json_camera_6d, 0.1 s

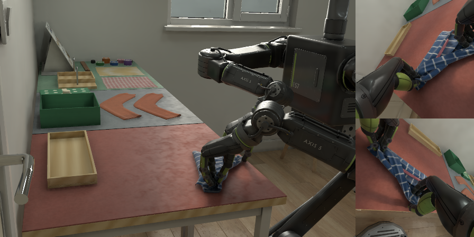R 175 115 1156, -4 95 31, -100 -5 3, 29, tips 15 25 124, 21 68 125, 4 68 125, -12 67 122, -28 69 109. L 95 151 989, -10 93 35, 89 24 -39, 0, tips 16 -38 125, 22 -51 126, 4 -48 126, -12 -47 122, -28 -49 109. Base. Camera 476, 4 -95 -31
{"right": {"position": [0.175, 0.115, 1.156], "rotation": [-0.045, 0.312, -0.949, -0.998, -0.054, 0.029], "gripper": 0.029, "thumb": [0.015, 0.025, 0.124], "index": [0.021, 0.068, 0.125], "middle": [0.004, 0.068, 0.125], "ring": [-0.012, 0.067, 0.122], "little": [-0.028, 0.069, 0.109]}, "left": {"position": [0.095, 0.151, 0.989], "rotation": [0.445, -0.273, 0.853, 0.890, 0.242, -0.387], "gripper": 0.000, "thumb": [0.016, -0.038, 0.125], "index": [0.022, -0.051, 0.126], "middle": [0.004, -0.048, 0.126], "ring": [-0.012, -0.047, 0.122], "little": [-0.028, -0.049, 0.109]}, "base": [0.000, 0.000, 0.000]}

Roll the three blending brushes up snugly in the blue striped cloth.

{"right": {"position": [0.174, 0.117, 1.157], "rotation": [-0.045, 0.314, -0.948, -0.998, -0.051, 0.030], "gripper": 0.021, "thumb": [0.015, 0.028, 0.124], "index": [0.021, 0.064, 0.125], "middle": [0.004, 0.064, 0.125], "ring": [-0.012, 0.061, 0.121], "little": [-0.027, 0.065, 0.109]}, "left": {"position": [0.095, 0.151, 0.989], "rotation": [0.445, -0.273, 0.853, 0.890, 0.242, -0.387], "gripper": 0.000, "thumb": [0.016, -0.056, 0.119], "index": [0.021, -0.042, 0.122], "middle": [0.005, -0.042, 0.123], "ring": [-0.012, -0.047, 0.122], "little": [-0.028, -0.049, 0.109]}, "base": [0.000, 0.000, 0.000]}
